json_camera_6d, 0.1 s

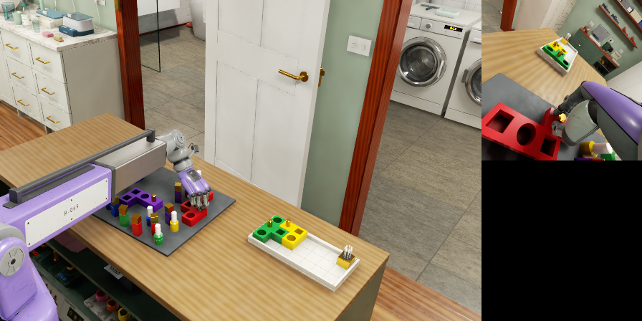R -135 149 1537, -5 86 51, 75 37 -54, 10, tips 15 31 121, 24 54 121, 6 57 122, -9 31 78, -18 32 70. Base. Camera 982, 5 -85 -52
{"arm": {"position": [-0.135, 0.149, 1.537], "rotation": [0.657, -0.357, 0.664, 0.752, 0.373, -0.543], "gripper": 0.010, "thumb": [0.015, 0.031, 0.121], "index": [0.024, 0.054, 0.121], "middle": [0.006, 0.057, 0.122], "ring": [-0.009, 0.031, 0.078], "little": [-0.018, 0.032, 0.070]}, "base": [0.000, 0.000, 0.000]}

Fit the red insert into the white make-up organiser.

{"arm": {"position": [-0.134, 0.147, 1.536], "rotation": [0.657, -0.357, 0.664, 0.752, 0.372, -0.543], "gripper": 0.000, "thumb": [0.017, 0.046, 0.116], "index": [0.022, 0.048, 0.119], "middle": [0.005, 0.050, 0.119], "ring": [-0.009, 0.030, 0.074], "little": [-0.017, 0.031, 0.067]}, "base": [0.000, 0.000, 0.000]}
